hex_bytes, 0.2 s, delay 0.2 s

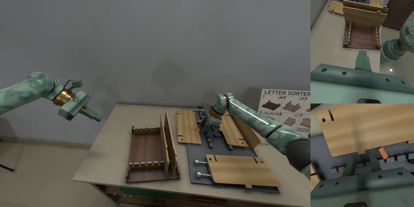R 283 519 410, -24 97 2, 11 0 99, 38. L -238 334 313, 70 71 -7, -9 0 -100, 0. Base. Head 0 39. Camera 1340, 0 63 78, 100 0 0

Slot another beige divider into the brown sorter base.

7FB80481D800800800A78800800800800800800FFF800800800800800
